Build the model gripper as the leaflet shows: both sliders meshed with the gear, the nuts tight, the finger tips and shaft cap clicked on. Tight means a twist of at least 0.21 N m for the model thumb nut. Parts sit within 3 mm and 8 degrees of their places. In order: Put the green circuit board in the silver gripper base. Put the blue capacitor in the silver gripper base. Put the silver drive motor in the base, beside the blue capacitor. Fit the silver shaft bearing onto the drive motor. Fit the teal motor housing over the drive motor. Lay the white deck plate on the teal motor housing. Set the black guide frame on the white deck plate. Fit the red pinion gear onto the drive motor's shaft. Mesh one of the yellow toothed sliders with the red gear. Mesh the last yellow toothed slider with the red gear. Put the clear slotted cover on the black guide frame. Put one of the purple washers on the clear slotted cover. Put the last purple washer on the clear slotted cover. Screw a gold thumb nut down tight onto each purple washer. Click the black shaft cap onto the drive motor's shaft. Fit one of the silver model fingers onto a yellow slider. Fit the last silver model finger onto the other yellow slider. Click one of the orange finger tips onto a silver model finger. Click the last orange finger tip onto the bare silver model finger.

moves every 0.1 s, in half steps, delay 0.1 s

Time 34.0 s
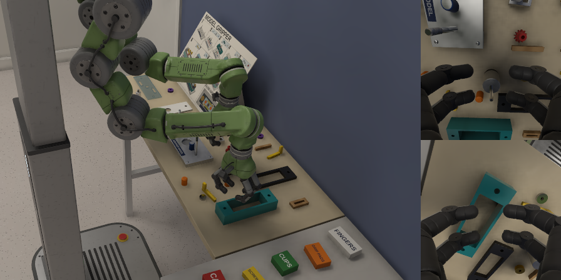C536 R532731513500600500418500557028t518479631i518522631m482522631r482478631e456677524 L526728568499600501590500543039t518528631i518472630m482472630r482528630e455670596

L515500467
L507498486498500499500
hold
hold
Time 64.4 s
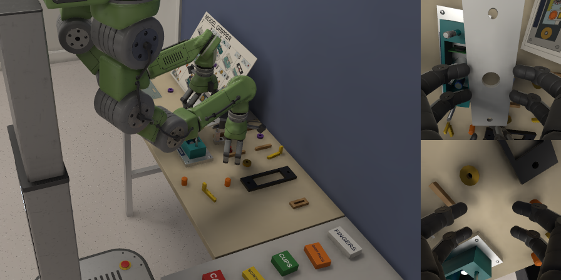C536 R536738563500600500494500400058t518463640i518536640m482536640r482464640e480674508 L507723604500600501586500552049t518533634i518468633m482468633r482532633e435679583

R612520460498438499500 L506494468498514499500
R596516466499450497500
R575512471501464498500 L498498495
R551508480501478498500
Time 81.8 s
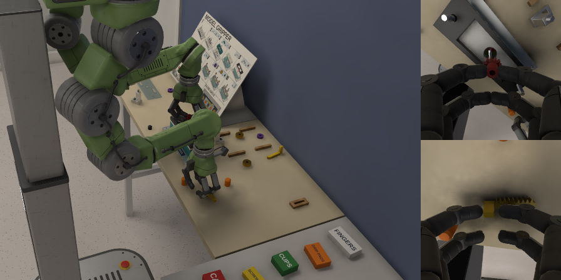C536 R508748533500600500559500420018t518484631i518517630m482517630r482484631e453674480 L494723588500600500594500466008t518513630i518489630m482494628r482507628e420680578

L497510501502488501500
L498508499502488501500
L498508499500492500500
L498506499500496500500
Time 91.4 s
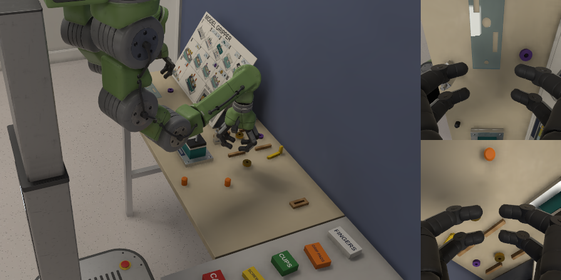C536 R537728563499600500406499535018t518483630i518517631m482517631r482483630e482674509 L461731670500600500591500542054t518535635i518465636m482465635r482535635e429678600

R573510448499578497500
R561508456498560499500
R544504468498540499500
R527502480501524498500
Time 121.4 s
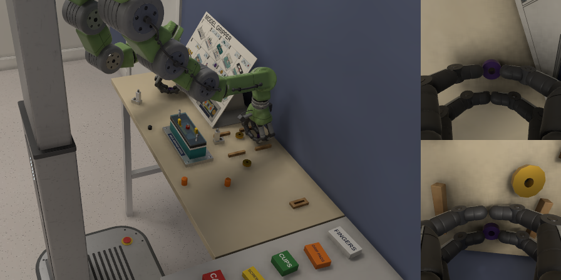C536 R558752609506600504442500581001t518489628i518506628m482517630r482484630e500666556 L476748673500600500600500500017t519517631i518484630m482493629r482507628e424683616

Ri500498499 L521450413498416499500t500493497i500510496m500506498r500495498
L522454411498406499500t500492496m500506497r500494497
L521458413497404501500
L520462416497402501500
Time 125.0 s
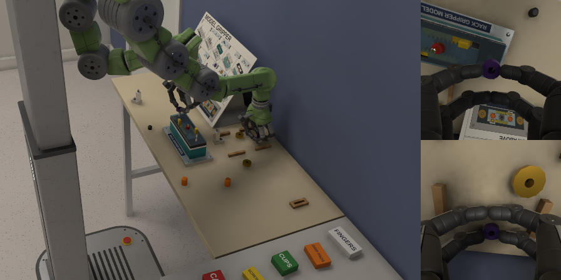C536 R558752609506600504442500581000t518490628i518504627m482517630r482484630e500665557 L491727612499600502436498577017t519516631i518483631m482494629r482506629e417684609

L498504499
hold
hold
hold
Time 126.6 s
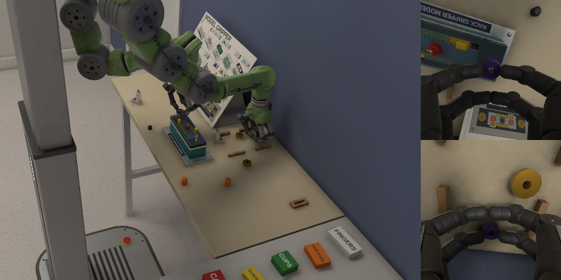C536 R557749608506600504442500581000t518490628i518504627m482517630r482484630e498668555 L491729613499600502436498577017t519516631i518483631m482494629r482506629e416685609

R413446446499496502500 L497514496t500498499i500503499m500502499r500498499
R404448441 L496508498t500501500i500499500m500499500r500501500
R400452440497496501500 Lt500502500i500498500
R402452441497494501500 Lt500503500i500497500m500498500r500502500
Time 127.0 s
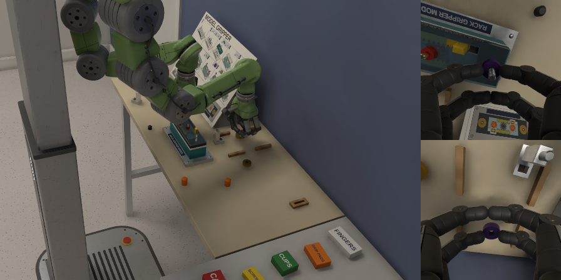C536 R541738598506600505441500580000t518490628i518504627m482517630r482484630e481677541 L491733612499600502436498577017t519517631i518483631m482494629r482507629e416685609

R402452441499494502500 Lt500503500i500497500m500497500r500502500
R402452441498496504500 Lt500506500i500494500m500488501r500512501
R402454441496496503500 Li500494499m500486501r500514501
R404458441497496501500 L498496499t500502499i500497499
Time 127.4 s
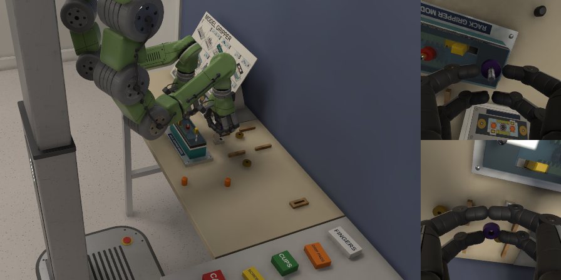C536 R520728586506600505438500578000t518490628i518504627m482517630r482484630e466681526 L491733612499600502436498577025t519521631i518479631m482489630r482511629e416685609

R414472448499496502500 L500486500501498498500i500500499m500494500
R431488459 L500476504501490498500t500494500i500503500m500502501r500497501
R456506475 L504480524500468500500i500505500m500504500
R477516487 L511490547498446499500i500505500
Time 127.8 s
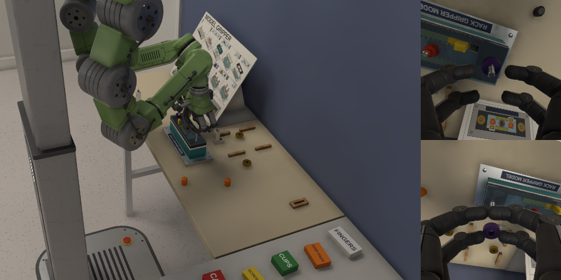C536 R503722575506600505436500577000t518490628i518504627m482517630r482484630e454679513 L491730613499600502434498575029t519522630i518477630m482479631r482521630e416685609

L513500557496440498500t500499499i500502499m500502499r500498499
R497504501 L511508552498446499500t500498498i500504498m500505498r500496497
L508508539500462500500t500502500i500501500m500501500r500499500
R498500499 L504504524501478498500t500500499i500504499m500503499r500497499
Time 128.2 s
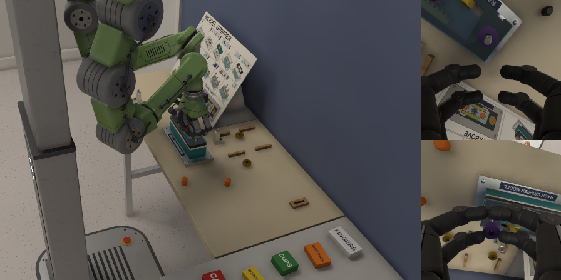C536 R500724573505600504436500577000t518490628i518504627m482517630r482484630e452680510 L493730623500600500410500544019t519517630i518482630m482483630r482517630e420685609

L501502512501490498500t500500501i500500501m500498501r500502501
L499500502
hold
L498498499
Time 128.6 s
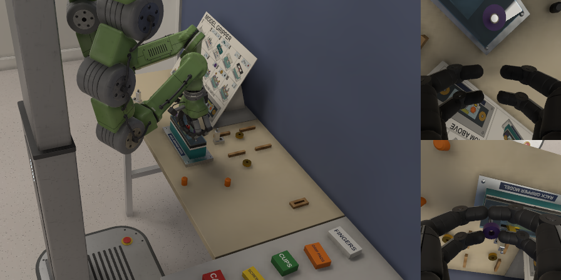C536 R500724573505600504436500577000t518490628i518504627m482517630r482484630e453680510 L494731627500600500406500534018t519518630i518483630m482483630r482517630e421685610

hold
hold
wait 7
R499502497502498496500
R499506497505498494500
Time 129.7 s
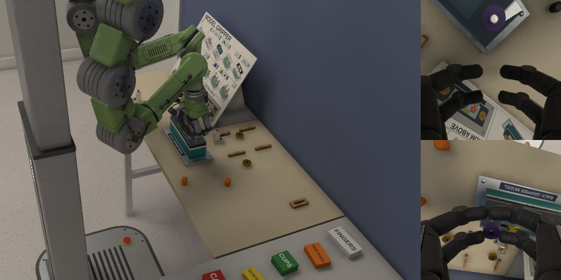C536 R500724573505600504436500577000t518490628i518504627m482517630r482484630e453680510 L494731627500600500406500534018t519517631i518483630m482483630r482517630e421685610

R499506497505500494500
R498504499
R498506499501500498500
R498506499
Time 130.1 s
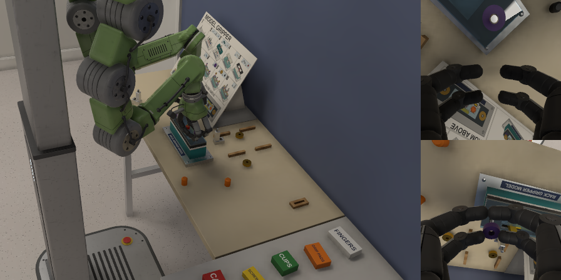C536 R501726573509599507435500576000t518490628i518504627m482517630r482484630e451680508 L494731626500600500406500534018t519517631i518483630m482483630r482517630e421685610

R498504499
R498504499
R498506499
R498506499
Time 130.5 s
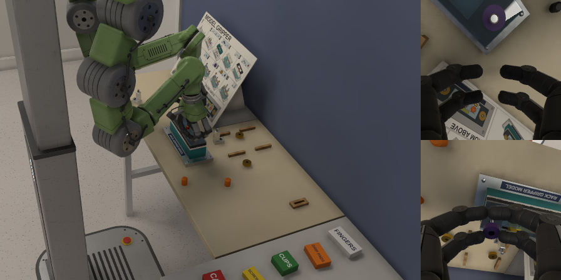C536 R501727573509599507435501576000t518490628i518504627m482517630r482484630e451680508 L494731627500600500406500534018t519517631i518483630m482483630r482517630e421685610

hold
hold
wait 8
R498508499 L509492495
R498518499 L523484489
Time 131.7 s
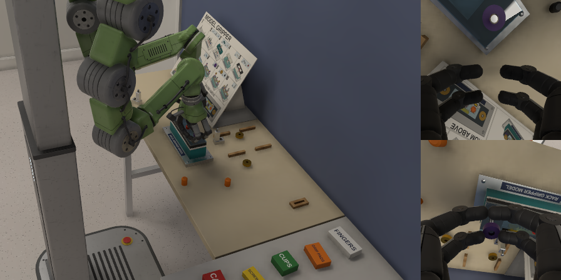C536 R500728573509599507435501576000t518490628i518504627m482517630r482484630e451680507 L494731626500600500406500534018t519517631i518483630m482483630r482517630e421685610

R500522500 L552486478
R501520498 L580492471
R499516497t500497501i500504501m500495497r500504497 L599500463
R501510498t500491503i500512503m500502499r500498499 L607502460
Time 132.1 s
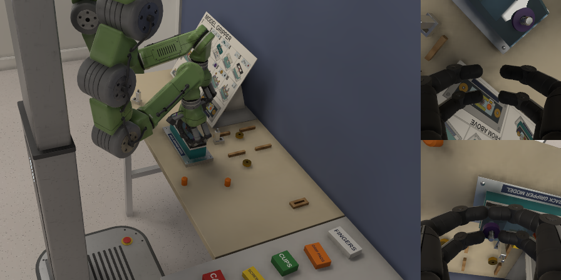C536 R500732573509599507435501576000t518490628i518504627m482517630r482484630e450681507 L504728623500600500406500534018t519517631i518483630m482483630r482517630e431684611

R498504499t500488503i500517503m500506500r500494500 L611504457
Rt500490502i500514502m500507501r500493501 L610504459
L603518460
Rt500498500i500504501 L590536465
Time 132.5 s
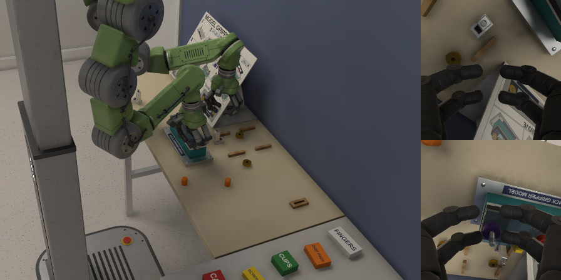C536 R501733573509599507435501576025t518479631i518519630m482521630r482480630e450681507 L528730614499600500406499534018t519517631i518483630m482483630r482517630e452678611

L562552476
R498496499 L535558488
R497484501500496500500 L511548494
R500470500500488500500t500503500i500497500m500497500r500503500 L501530498
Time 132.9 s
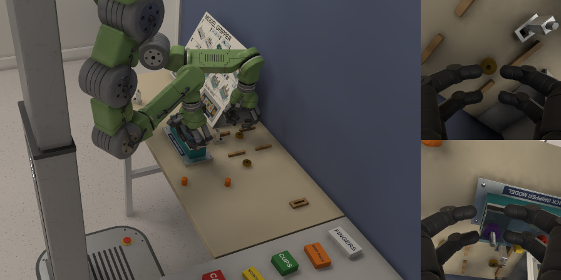C536 R501733573509599507435501576031t518477631i518523631m482523631r482477630e450681507 L542740609498600500406498535018t519517631i518483630m482483630r482518630e466671609

R516456494499462502500t500504499i500497499m500497499r500503499 L497514501
R535454488496434503500t500505498i500494498m500494498r500505498
R551472482495414502500t500500499i500499500m500499500r500501500
R559494477495406502500t500501499i500497499m500497499r500503499
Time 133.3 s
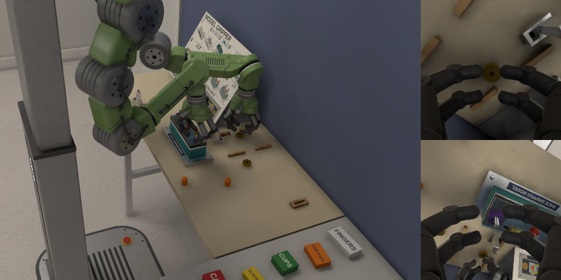C536 R504725572506599508418500557024t518481630i518520630m482520630r482480630e451679510 L542744609500600500406500534018t519517631i518483630m482483630r482518630e466671609

R559506477495404502500t500499501i500502501m500501501r500499501
R557510478494404499500r500499501
R557512478495402497500t500499501i500502501
R557512478495404496500
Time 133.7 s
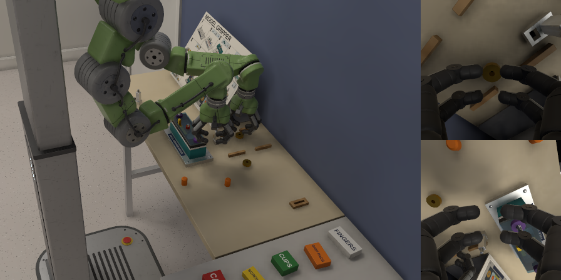C536 R517726567499600506400499492024t518480630i518520630m482519630r482481630e457678518 L543744609500600500406500534018t519517631i518483630m482483630r482518630e466671609

R557510478495406496500
R557512478494408495500
R554512479496420494500
R549510481498436495500
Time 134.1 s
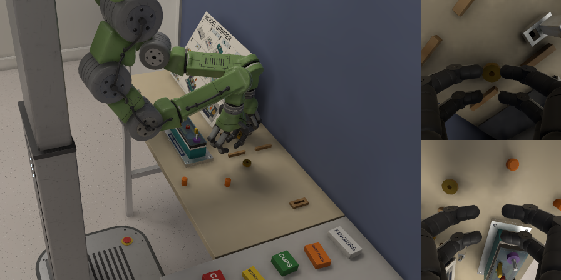C536 R529729562498600502428499431025t518480630i518520631m482520630r482480630e464676523 L542744609500600500406500534018t519517631i518483630m482483630r482518630e466671609

R535506486497456496500
R522502491499474497500
R509500495499488497500
hold
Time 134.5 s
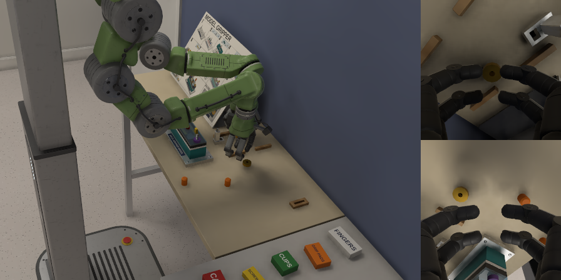C536 R538731559499600500456500410025t518480630i518520631m482520630r482480630e469675524 L543744609500600500406500534018t519517631i518483630m482483630r482518630e466671609

hold
R498500499
hold
hold
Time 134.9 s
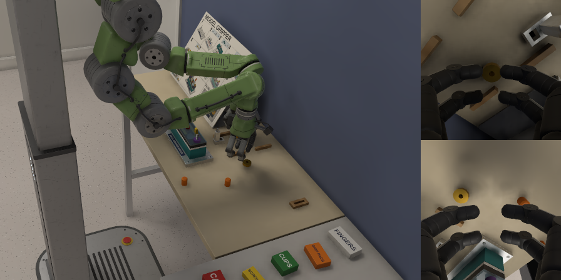C536 R538731559500600500458500409025t518480630i518520631m482520630r482480630e469675524 L542744609500600500406500534018t519517631i518483630m482483630r482518630e466671609

L497498501
R497498501 L496498503
hold
hold
hold
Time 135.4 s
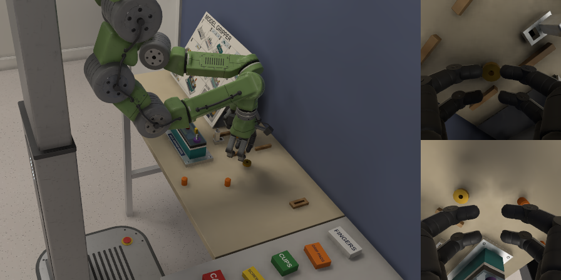C536 R538731559500600500458500409025t518480630i518520631m482520630r482480630e469675524 L542744609500600500406500534018t519517631i518483630m482483630r482518630e466671609

L497510501
L496522500
L496530500
L496530500
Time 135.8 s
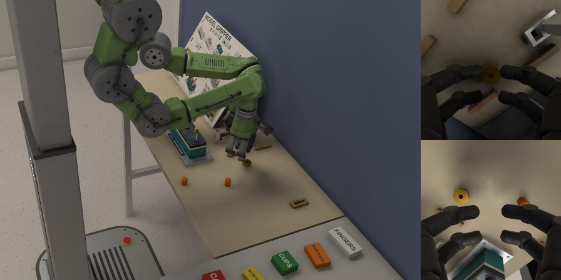C536 R538731559500600500458500409025t518480630i518520631m482520630r482480630e469675524 L542747609500600500406500534018t519517631i518483630m482483630r482518630e466671609

L496524500
L498514499t500497500i500502500m500503500r500498500
L498506499t500495500i500505500m500505500r500495500
L497502501t500495500
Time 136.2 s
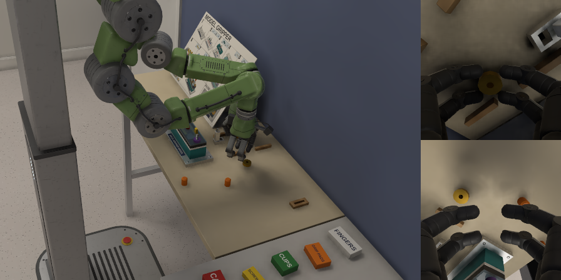C536 R538731559500600500458500409025t518480630i518520631m482520630r482480630e469675524 L542752609500600500406500534016t519516631i518484630m482484630r482517630e467670609

Lt500496500i500505500m500505500r500495500
L497500501t500497500i500504500r500496500
Lt500500499i500502499m500503499r500498499
Lt500499498i500505497m500505497r500495497
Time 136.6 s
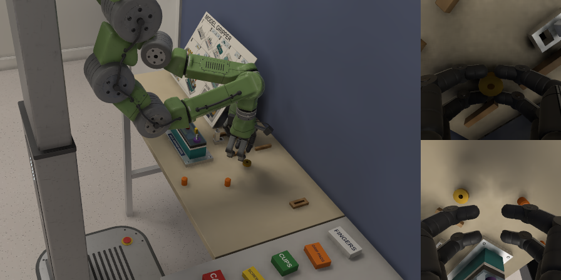C536 R538731559500600500458500409025t518480630i518520631m482520630r482480630e469675524 L542752609500600500406500534006t519511631i518489630m482489631r482511630e467670609

Lt500497497i500507496m500507496r500493496
hold
Lt500496498i500506497m500506497r500493497
L496496498
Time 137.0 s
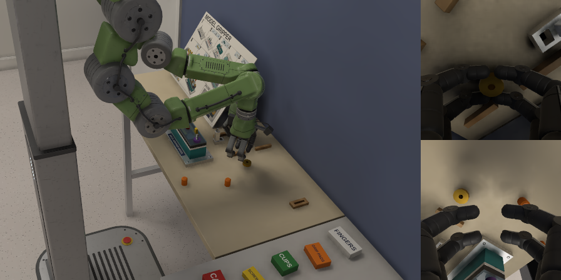C536 R538731559500600500458500409025t518480630i518520631m482520630r482480630e469675524 L542752609500600500406500534003t519511629i518491629m482492629r482510629e467670609

L492484498500498500500
L484468501500494500500m500505498
L457452502500486500500
L424444502500476500500t500496498i500507497m500506497r500493497
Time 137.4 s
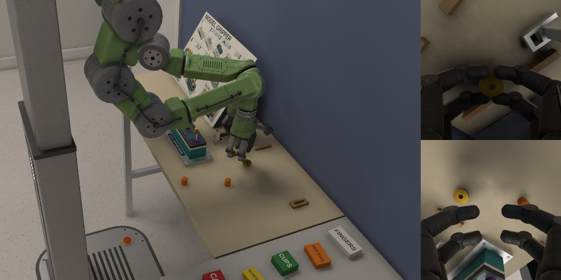C536 R538731559500600500458500409025t518480630i518520631m482520630r482480630e469675524 L540748609500600500405500531003t519510629i518491629m482492629r482509629e464672609

L398440501500468500500t500495498i500509496m500507496r500492496
L388440503500462500500t500494497i500510495m500507496r500492496
L386440504499458502500i500507496
L386442502501456503500t500494497i500509496m500508496r500491495
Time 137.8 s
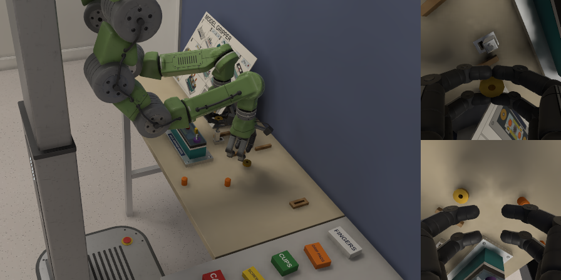C536 R538731559500600500458500409025t518480630i518520631m482520630r482480630e469675524 L519735609502600500400502508000t519508629i518494628m482494628r482507628e444681609

L389444501501458503500m500509496
L392448500500462504500
L404464501498470504500
L420484500499476502500t499494497r500490495
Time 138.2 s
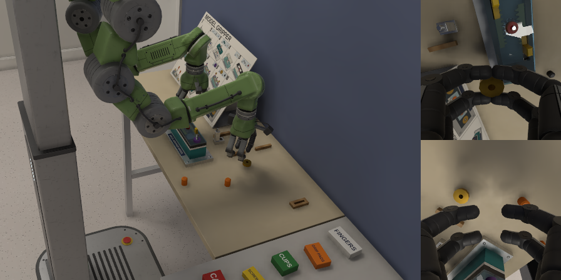C536 R538731559500600500458500409025t518480630i518520631m482520630r482480630e469675525 L497723610502600500402502480000t519507629i518494629m482495629r482507628e424684609

L447504499501484503500
L473516501501492503500
hold
hold
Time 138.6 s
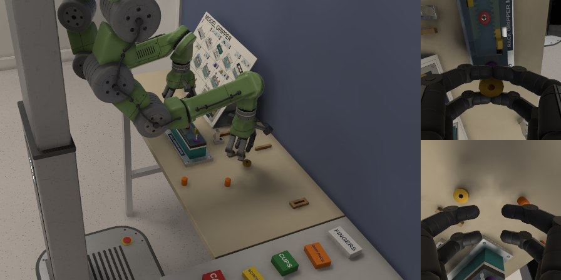C536 R538731559500600500458500409025t518480630i518520631m482520630r482480630e469675525 L487724610501600500404501470000t518507629i518494629m482494629r482506629e413685609

L498500499
hold
hold
L498504499502500501500
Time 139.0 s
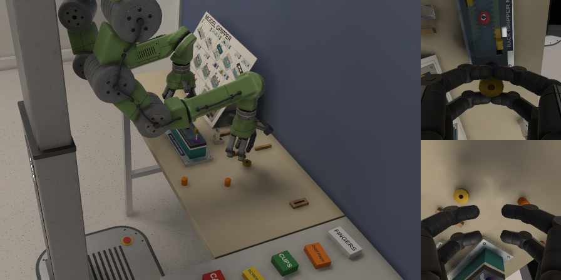C536 R538731559500600500458500409025t518480630i518520631m482520630r482480630e469675525 L487725610501600500404501470000t518507629i518494629m482494629r482506629e413685609

L500508500
L500508500
L498506499
L498504499
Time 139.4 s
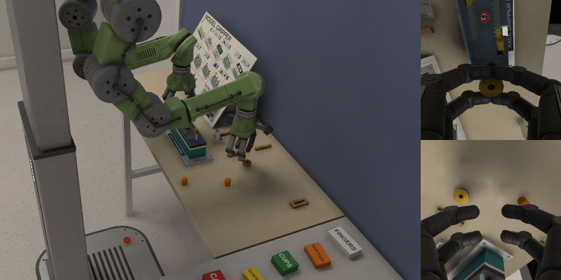C536 R538731559500600500458500409025t518480630i518520631m482520630r482480630e469675525 L488726610500600501404500470000t518507629i518494629m482494629r482506629e413685609

L498504499
L497504501i500509496m500510495
L497504501
L498504499
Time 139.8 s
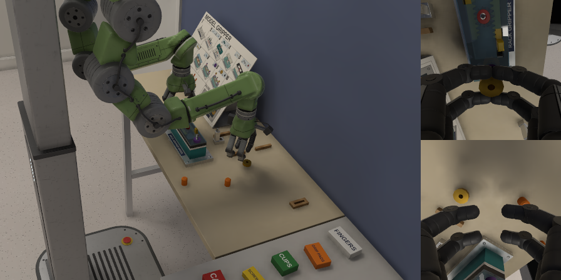C536 R538731559500600500458500409025t518480630i518520631m482520630r482480630e469675525 L487727610500600501404500470000t518507629i518494629m482494629r482506629e413685609

L498506499
hold
hold
hold
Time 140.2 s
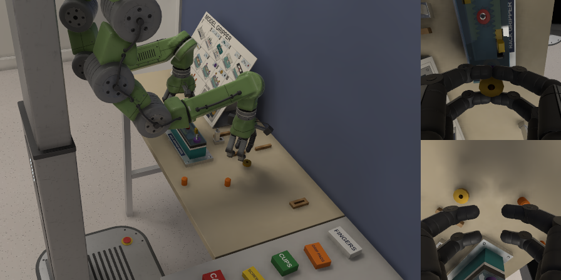C536 R538731559500600500458500409025t518480630i518520631m482520630r482480630e469675525 L488728610500600501405500470000t518507629i518495629m482494629r482506629e413685609

R504496506
R510500516
R519522529 L498500499
R528548540
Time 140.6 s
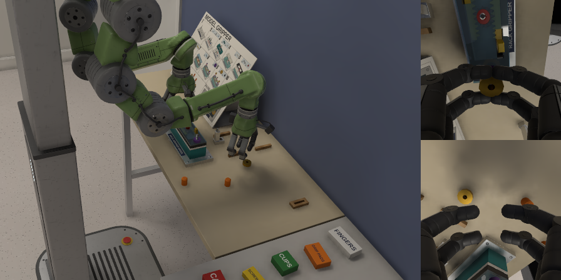C536 R540731561500600499458500409025t518480630i518520631m482520630r482480630e471675526 L488728610500600501404501470000t518507629i518495629m482494630r482506629e413685609

R531554541
R527548537
R519534526
R508520515
